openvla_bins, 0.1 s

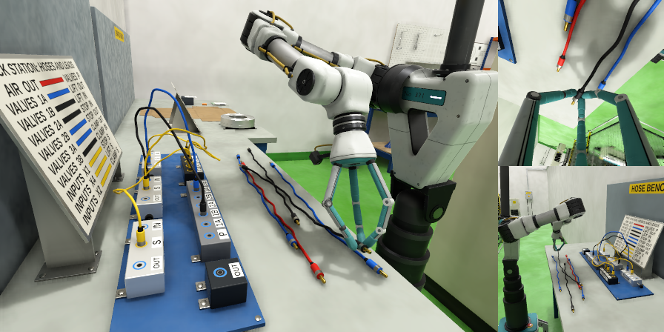R 203 139 491, 5 99 -15, 98 -2 22, 7, tips 0 -16 199, 6 5 197, -5 4 196. Base. Camera 354, 6 -94 -35

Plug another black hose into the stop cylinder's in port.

120 111 122 136 120 128 31 128 126 129 128 128 128 128 128 128 128 128 128
